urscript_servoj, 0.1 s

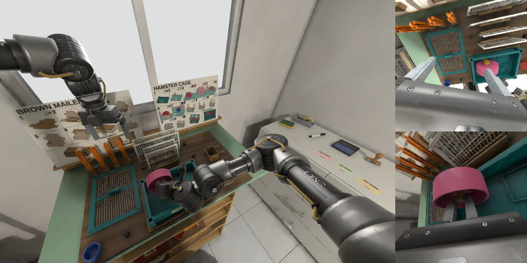R joints 74 6 -108 113 -18 -62 -38, 459 138 935, 57 61 -55, 36 -79 -50, 17. L joints 129 31 -128 94 -72 32 146, 554 308 1136, 0 0 -100, 0 -100 0, 110. Torso joints 772. Base. Camera 137 -4 1480, 78 -4 -63, -5 -100 0
servoj([1.2864, 0.1024, -1.8835, 1.9692, -0.3106, -1.0738, -0.6636]) # right
rq_move(216) # right
servoj([2.2533, 0.5389, -2.2426, 1.6332, -1.2569, 0.5549, 2.5562]) # left
rq_move(0) # left
set_torso([0.772])
set_base([0.000, 0.000, 0.0000])

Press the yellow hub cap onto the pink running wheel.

servoj([1.2824, 0.1054, -1.8818, 1.9840, -0.3197, -1.0860, -0.6566]) # right
rq_move(255) # right
servoj([2.2552, 0.5402, -2.2411, 1.6380, -1.2573, 0.5536, 2.5596]) # left
set_base([0.000, 0.000, -0.0002])
